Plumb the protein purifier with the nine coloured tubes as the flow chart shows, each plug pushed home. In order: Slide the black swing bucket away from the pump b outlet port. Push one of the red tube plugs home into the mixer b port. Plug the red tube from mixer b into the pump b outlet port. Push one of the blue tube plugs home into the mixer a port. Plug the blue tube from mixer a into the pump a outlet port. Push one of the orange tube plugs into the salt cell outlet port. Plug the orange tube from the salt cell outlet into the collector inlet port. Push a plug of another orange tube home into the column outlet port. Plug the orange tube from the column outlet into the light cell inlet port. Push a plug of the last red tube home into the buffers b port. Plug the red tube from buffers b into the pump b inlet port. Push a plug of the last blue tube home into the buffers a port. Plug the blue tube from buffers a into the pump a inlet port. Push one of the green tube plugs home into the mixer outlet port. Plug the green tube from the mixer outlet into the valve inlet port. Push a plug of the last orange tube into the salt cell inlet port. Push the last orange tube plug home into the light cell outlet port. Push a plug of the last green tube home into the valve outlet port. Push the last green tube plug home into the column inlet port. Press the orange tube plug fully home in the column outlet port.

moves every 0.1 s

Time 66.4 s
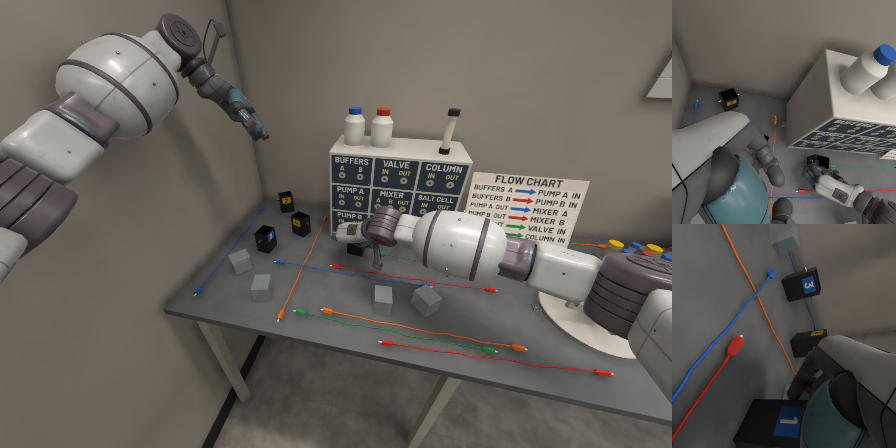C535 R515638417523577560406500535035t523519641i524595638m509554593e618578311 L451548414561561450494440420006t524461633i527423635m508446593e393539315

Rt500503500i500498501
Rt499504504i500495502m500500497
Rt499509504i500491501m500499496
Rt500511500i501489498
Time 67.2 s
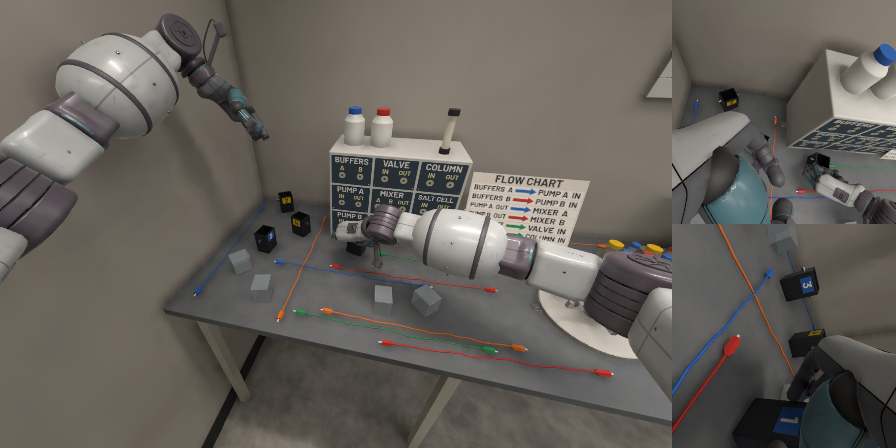C535 R515637418523577560406500535031t524523640i524593638m509554586e618577311 L451548414561561450494440420006t524461633i527423635m508446593e393539315

Rm500500496
hold
R500500498m500500496
R499499489500498500500
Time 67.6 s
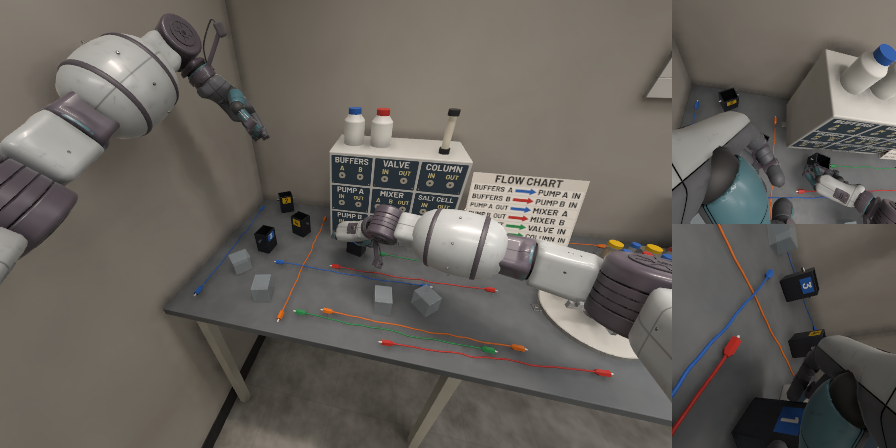C535 R515637417523577560406500535031t524523640i524593638m509554581e618578311 L451548414561561450494440420006t524461633i527423635m508446593e393539315

R499498478500496500500e512495493
R505497473500495500500m500502499
R513497474500494500500
R521499479499494500500
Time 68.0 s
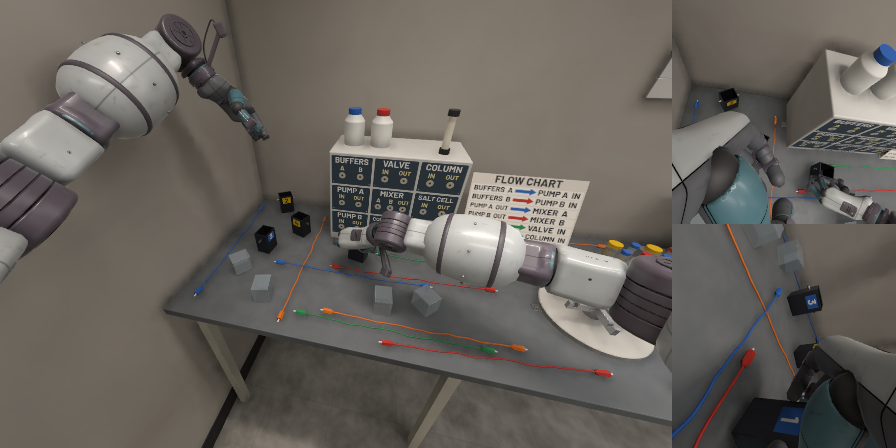C535 R516637409519576562405500530031t524523640i524593638m509555579e626576306 L451548414561561450494440420006t524461633i527423635m508446593e394539315

R524499485499495500500
R523499490500496500500
R518501492500497500500
R510503496
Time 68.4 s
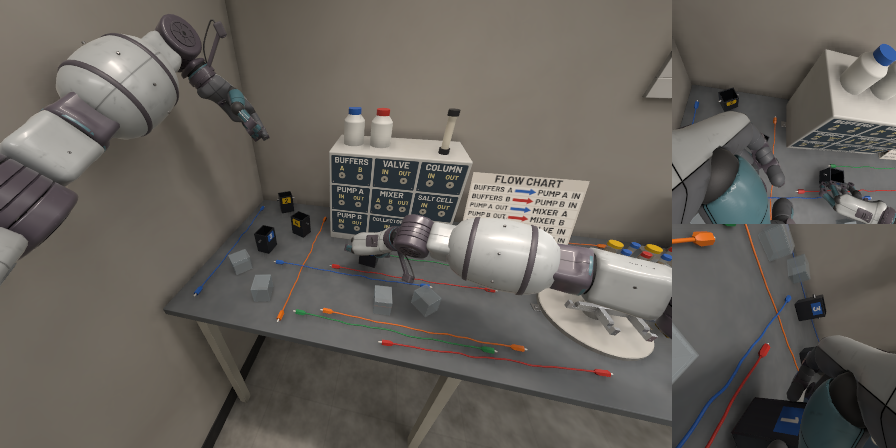C535 R526637402515576563403500523032t524523640i524593638m509556579e634572300 L451548414561561450494440420006t524461633i527423635m508446593e393539315

R503505499
R500504500
R500503500t498507499i501491497
R500502500t500502500i501497499
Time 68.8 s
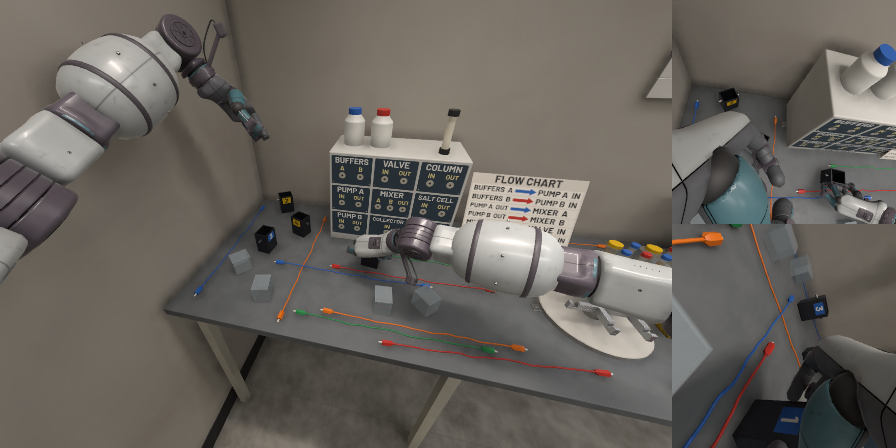C535 R527638402514576563403500522032t524523640i524593638m509556579e635573299 L451548414561561450494440420006t524461633i526423635m508446593e394539315

Rt500500501i500500501
Rt500499502i500501502
Rt499500502i499501503
R499500500500499500500i499502503
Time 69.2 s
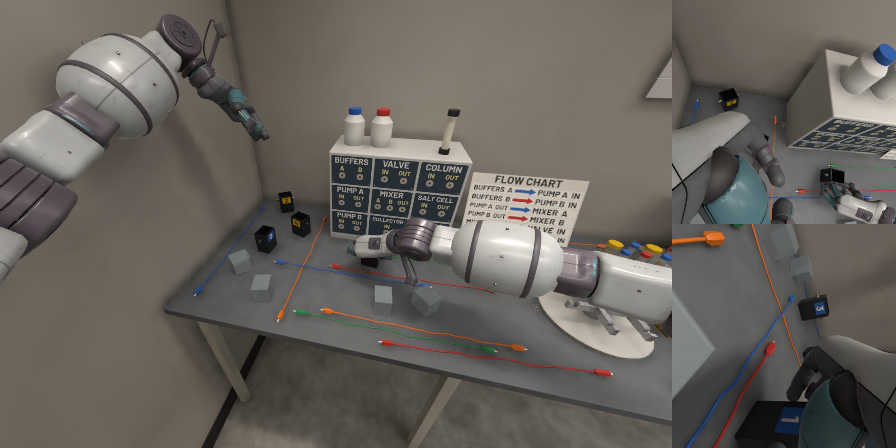C535 R527639402514576563403500523034t523521641i524594640m509556579e635573299 L451548414561561450494440420006t524461633i527423635m508446593e393539315

Rt499497506i499503506
Rt498492510i498507511m500499504
Rt498492510i499508511m500500507
Rt501493506m500500507
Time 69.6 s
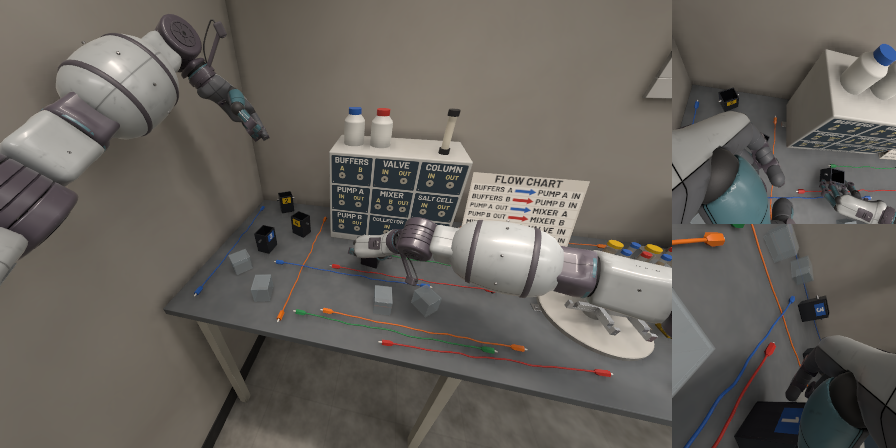C535 R527638402514576563402500522045t521514651i521602652m509555583e635573299 L451548414561561450494440420006t524461633i527423635m508446593e393539315

Rt501496502i500505503m500500507
Rt501497501m500499506
Rm500499506
Rt499498500
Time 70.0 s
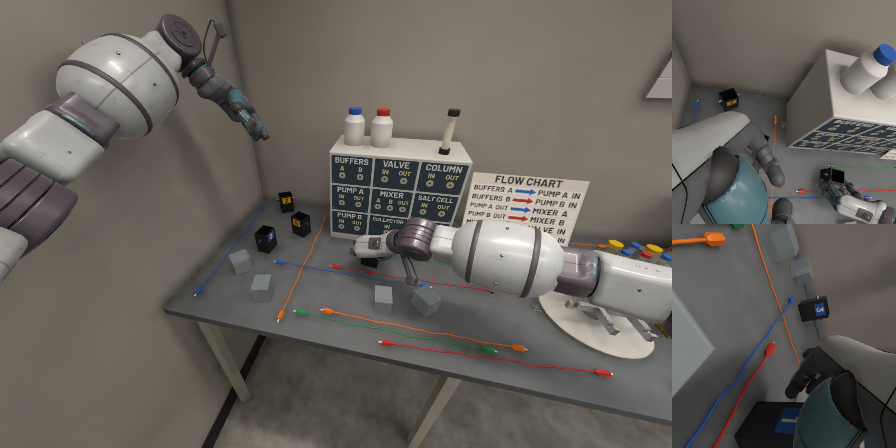C535 R527638402514576563402500522051t522510654i521607655m509555590e635573299 L451548414561561450494440420006t524461633i526423635m508446593e393539315

R500499499
R499493494
R497485487
R495474479e509488495
